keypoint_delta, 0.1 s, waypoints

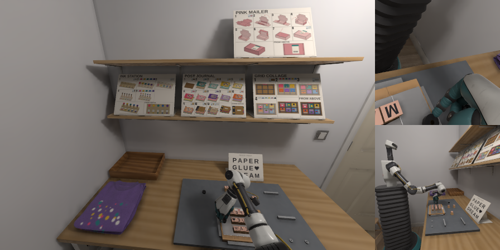R 188 696 425, -1 100 0, -86 -1 -51, 9, tips 14 29 125, 15 63 126, 6 44 72, -10 41 64, -21 39 58. Base. Camera 757, 0 37 93, 100 0 0

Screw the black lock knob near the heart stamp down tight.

R500500500493500494507500506t502514496i502485495m500500497r500500497l501501497 B500500500
